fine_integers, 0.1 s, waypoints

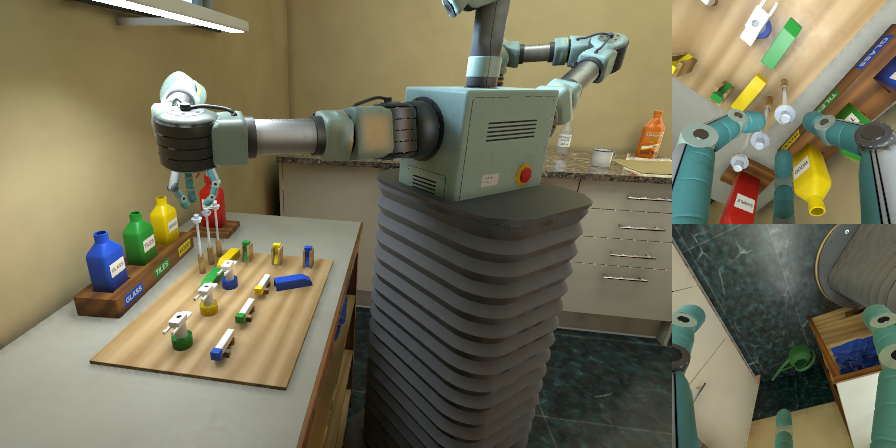R 306 -388 312, 0 0 -100, 0 100 0, 142, tips 0 -82 147, 71 41 147, -71 41 147. L 365 531 203, 0 0 -100, -50 87 0, 39, tips 0 28 146, 24 -14 147, -24 -14 147. Base. Camera -569 703 494, 80 -48 -36, -51 -86 2
30577,-38756,31197,19,31416,10,14210,0,-8182,14668,7069,4080,14674,-7070,4081,14674,36474,53100,20286,-8151,30332,33,3945,0,2770,14632,2392,-1383,14699,-2394,-1421,14667,0,0,0

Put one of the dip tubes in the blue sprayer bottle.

30545,-38697,31223,20,31408,22,14210,0,-8180,14669,7068,4079,14675,-7068,4079,14675,36498,53190,19248,-8185,30324,35,3962,0,2781,14631,2465,-1411,14696,-2371,-1417,14666,-2,-31,-5
